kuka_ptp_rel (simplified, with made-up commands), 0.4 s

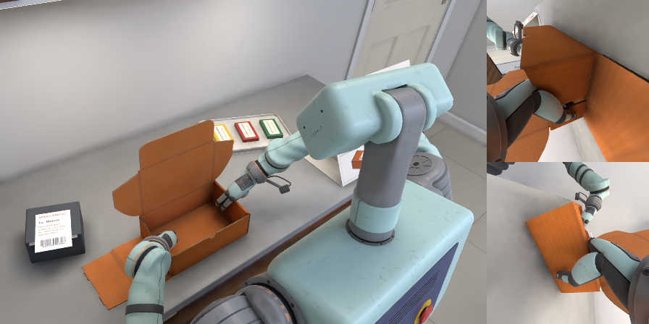R joints 77 65 -97 106 138 -12 -89, 479 -122 832, 38 21 -90, -9 98 19, 7, tips 14 28 104, 19 48 105, 4 47 105. L joints 16 23 -23 118 47 -63 -50, 487 99 830, 76 5 -65, -7 100 0, 0, tips 7 -29 104, 15 -38 103, 6 -39 103. Torso joints 229. Base. Camera -118 450 1669, 54 -56 -63, -66 -75 10

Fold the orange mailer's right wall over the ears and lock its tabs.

R: PTP_REL {A1 3.68, A2 1.75, A3 -2.21, A4 2.91, A5 -0.87, A6 0.78, A7 2.74}
R: GRIP(16.5)
R: SET_thumb({thumb_x 0.2, thumb_y -7.9, thumb_z 0.4})
R: SET_index({index_x -0.2, index_y 8.0, index_z 0.6})
R: SET_middle({middle_x -0.1, middle_y 8.7, middle_z 0.1})
L: PTP_REL {A1 -0.05, A2 0.04, A3 0.02, A4 0.04, A5 0.03, A6 0.04, A7 -0.02}
L: GRIP(0.5)
